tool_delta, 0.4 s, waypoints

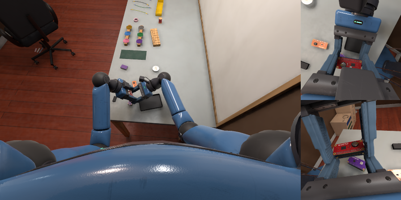R -109 718 366, -83 50 -26, -29 1 96, 64. L -104 679 368, 52 84 16, 29 0 -96, 64. Camera 1585, 0 90 43, 100 0 0

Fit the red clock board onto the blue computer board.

R503500499500501500486 L488500517500500500486
